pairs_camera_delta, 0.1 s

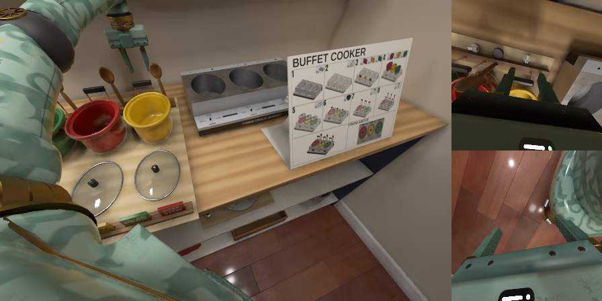R 265 780 520, -13 79 60, -87 -38 32, 110. L -313 -300 586, -1 64 77, 95 -22 20, 47. Base. Head 30 50. Camera 1263, 0 -64 -77

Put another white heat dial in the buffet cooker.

R: position x=+0 y=+0 z=+0 | L: position x=+2 y=+12 z=+15 rotation rx=-0.1 ry=+0.5 rz=+0.4 | base forward=+0 left=+0 turn_left=+0.0
